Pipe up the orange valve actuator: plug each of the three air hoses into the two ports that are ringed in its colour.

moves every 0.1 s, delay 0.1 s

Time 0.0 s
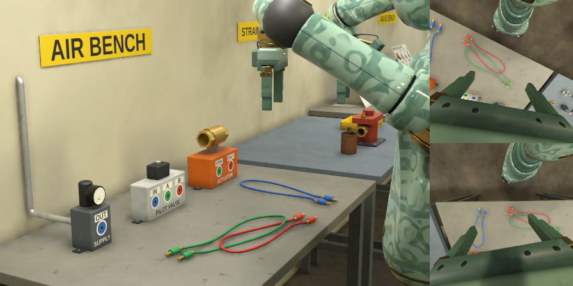C512 R582561654499600499470499405110e650490672 L531555603500600500470500405110e531507531

hold
B501501500
B505503501
L500500499 B510507503
R498500499 B515510505
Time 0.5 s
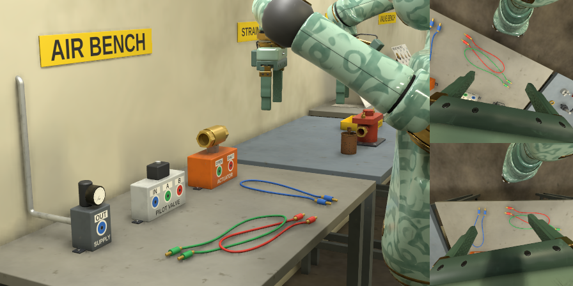C512 R579561653499600499471499404110e647490672 L529555602500600500470500405110e528507530

B519513505
B522515506
B525517507
B527518508
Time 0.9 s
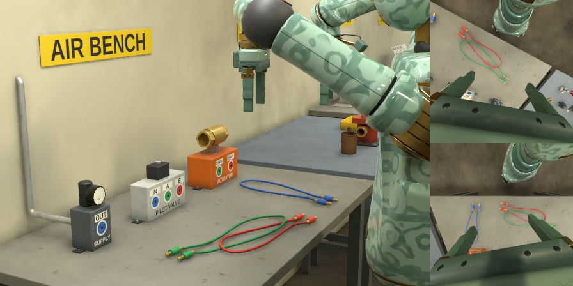C512 R566561649499600499472499404110e635490669 L517555597500600500472500404110e518507525

B528520508
B528519508
B528519508
B526518507
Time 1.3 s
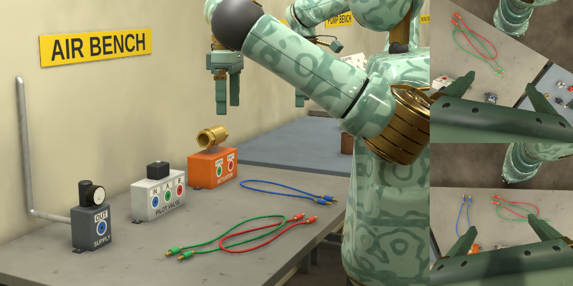C512 R548561642499600499475499403110e618490664 L500555589500600500474500403110e505507518

B523516506
L501499500 B519513505
B515511505
B511508503
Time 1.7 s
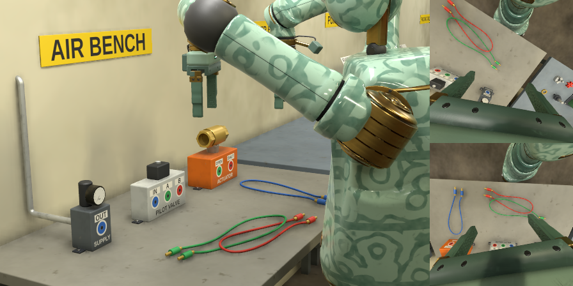C512 R539561638500600499476499403110e606490661 L492555585500600500476500403110e496507513

B507504502
hold
hold
hold
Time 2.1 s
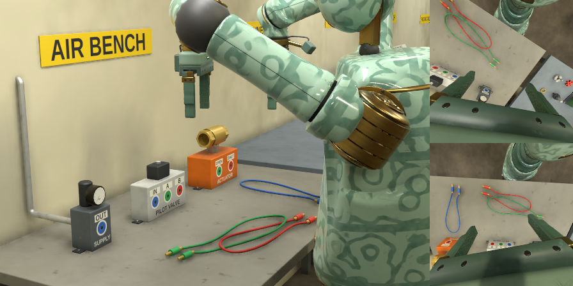C512 R536561638500600499477499403110e604490661 L490555584500600500476500403110e494507512

hold
hold
hold
hold
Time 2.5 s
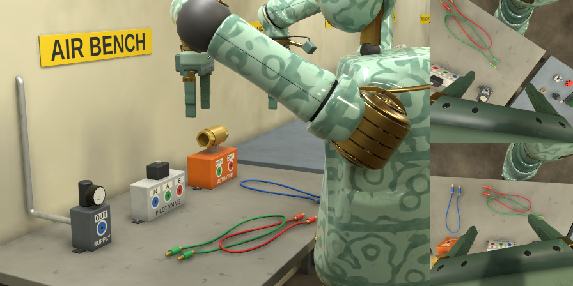C512 R537561638500600499477499403110e604490661 L490555584500600500476500403110e494507512

hold
hold
hold
L508496489
L516493478
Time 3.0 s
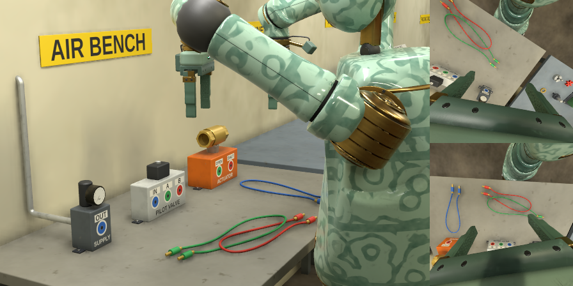C512 R536561638500600499477499403110e604490661 L491555582500600500476500403110e494507510

L519493472
L519495473
L515496481
L509498488
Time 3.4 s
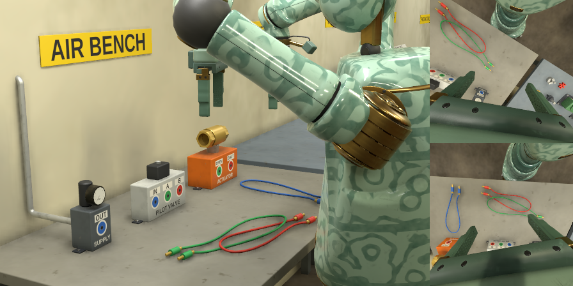C512 R537561637499600499477499403110e604490661 L498552572499600501476501403110e493504500

hold
L502500498
hold
hold
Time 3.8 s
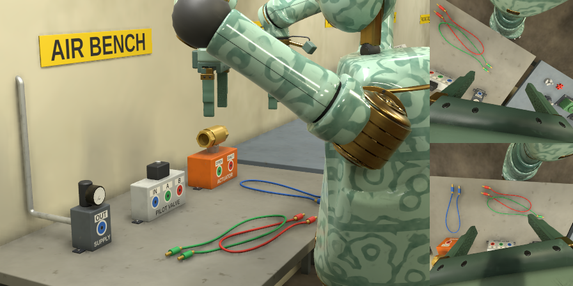C512 R537561638499600499477499403110e604490661 L499552570500600500476500403110e493504499

hold
R500501500499500501500
R497504501497500502500
R494508502495500503500
R492513502492499505500
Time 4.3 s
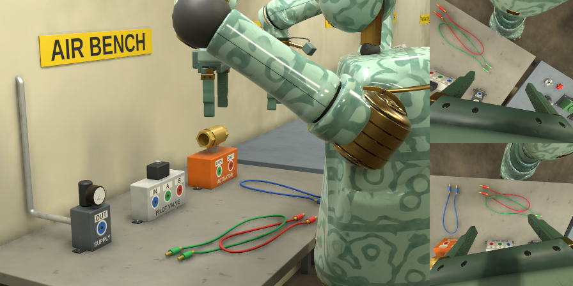C512 R535563638497600495477494403110e604493664 L499552570500600500476500403110e493504499

R489518500489499507500e502535530
R486522498487499509500e501544534
R483524494485498510500e499549533
R481526489484498510500e496555531
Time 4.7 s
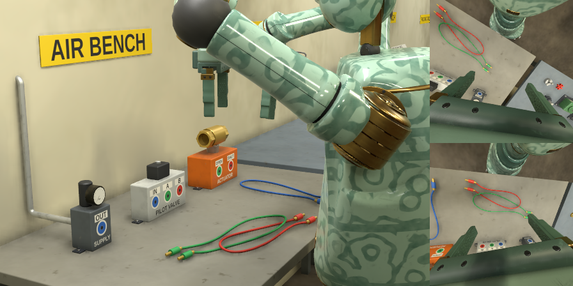C512 R529572637485596476481473406110e604511677 L499552571500600500476500403110e493504499

R480527483483498510500e493560527
R480525477483497510500e491560521
R481523472484497510500e489560516
R482519470485497510500e488556510
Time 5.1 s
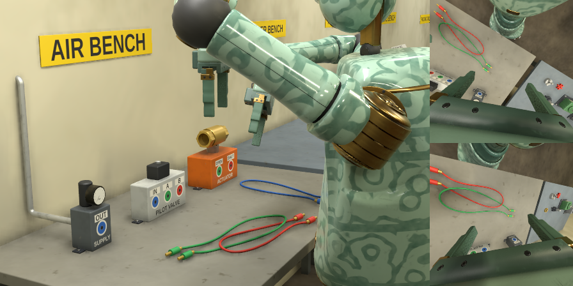C512 R520583629473583452490448415110e600537687 L499552571500600500476500403110e493504499

R484514469486497509500
R487510472489497507500
R491506478491497506500
R494503484494498504500
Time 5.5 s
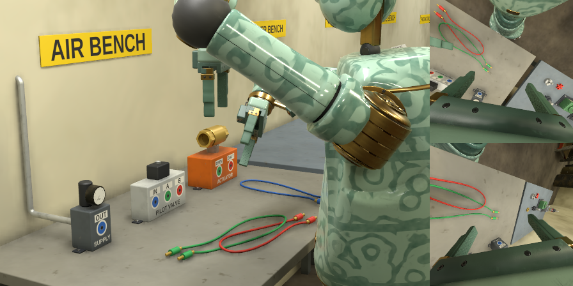C512 R514588617467570437501433426110e595556688 L499552570500600500476500403110e493504499

R497501491497500502500
R499500496499500501500
hold
hold
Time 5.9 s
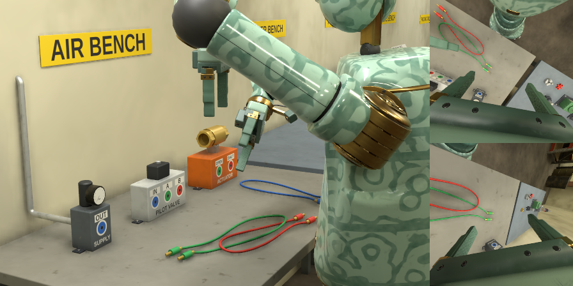C512 R513588615466568435503431427110e594560688 L499552570500600500476500403110e493504499

hold
R499501501e499498500
R495505503502498502500e497504500
R489512505505495505500e491516498
R482520505507492506500e482528495
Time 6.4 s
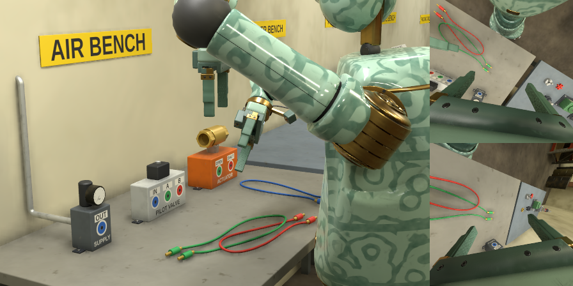C512 R512590616465568435506433426110e592563687 L499552570500600500476500403110e493504499

R476528503510488507500e471535491
R471533498514484509500e462538487
R467536492517481509500e454537482
R465537486520478509500e447531477
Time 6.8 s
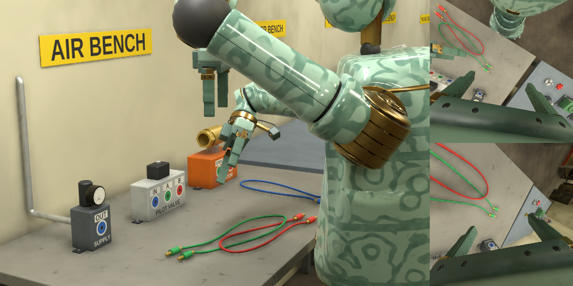C512 R500602616470575441529448420110e576579682 L499553571500600500476500403110e493504499

R465534482523476509500e444523473
R467528480524476509500e444515471
R470520481523478508500e450507472
R475513483521481507500e458501474
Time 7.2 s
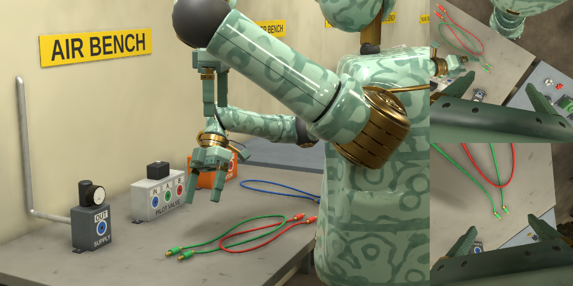C512 R485616609478588459561480424110e553586671 L499553570500600500476500403110e493505499

R481507488517485506500
R489503493511491504500
hold
hold
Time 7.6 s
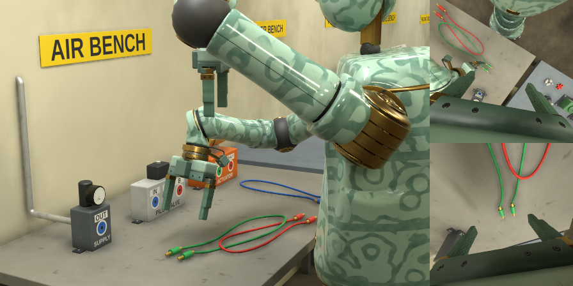C512 R478619604478594474576500435110e544585665 L499552570500600500476500403110e493504499

hold
R500499500
R499501499500500500460
R495513492500500500460
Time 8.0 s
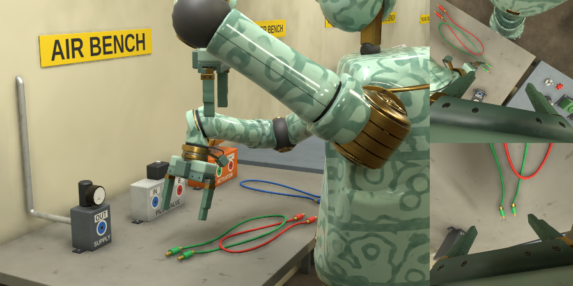C512 R478619604478594474575500434110e544585665 L499552570500600500476500403110e493504499

R490526486500500500460
R491525488500500501460
R495517493500500501461
R499509497
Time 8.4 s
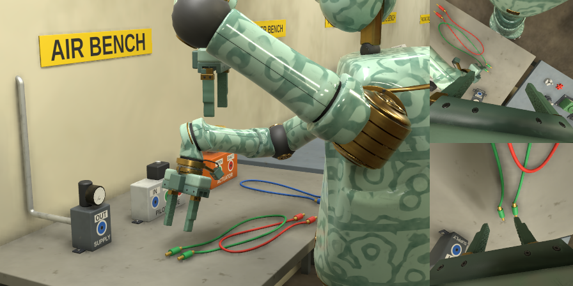C512 R474628600477594474575500434029e542591659 L499553570500600500476500403110e493504499

R500504499500500500500
hold
hold
hold
